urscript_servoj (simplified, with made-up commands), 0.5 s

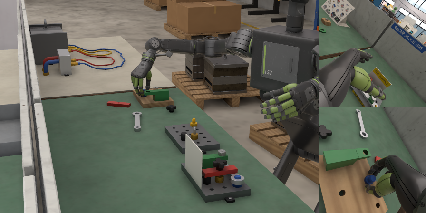R joints 123 119 -113 93 99 -69 -43, 279 -602 44, -1 0 -100, 96 26 -1, 30, tips 16 23 125, 24 68 126, 7 69 125, -10 40 66, -22 39 59. L joints 24 39 9 126 50 -70 84, 516 257 265, 53 -78 -32, -83 -56 -1, 96, tips 15 12 123, 21 -106 124, 4 -106 125, -13 -107 122, -28 -104 102. Torso joints 386. Base. Camera 1610 1066 710, -61 -72 -33, -76 65 -1
right: servoj([2.1486, 2.0834, -1.9756, 1.6160, 1.7231, -1.2078, -0.7451])
right: rq_move(175)
right: set_thumb([0.016, 0.023, 0.125])
right: set_index([0.024, 0.068, 0.126])
right: set_middle([0.007, 0.069, 0.125])
right: set_ring([-0.010, 0.040, 0.066])
right: set_little([-0.022, 0.039, 0.059])
left: servoj([0.4229, 0.6849, 0.1641, 2.1917, 0.8765, -1.2206, 1.4686])
left: rq_move(0)
left: set_thumb([0.015, 0.012, 0.123])
left: set_index([0.021, -0.106, 0.124])
left: set_middle([0.004, -0.106, 0.125])
left: set_ring([-0.013, -0.107, 0.122])
left: set_little([-0.028, -0.104, 0.102])
set_torso([0.386])
set_base([0.000, 0.000, 0.0000])

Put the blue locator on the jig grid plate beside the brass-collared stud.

right: servoj([2.1490, 2.0871, -1.9977, 1.6127, 1.7248, -1.1862, -0.7562])
right: rq_move(233)
right: set_thumb([0.015, 0.029, 0.124])
right: set_index([0.023, 0.061, 0.125])
right: set_middle([0.007, 0.061, 0.125])
right: set_little([-0.021, 0.039, 0.060])
set_base([0.000, 0.000, 0.0002])
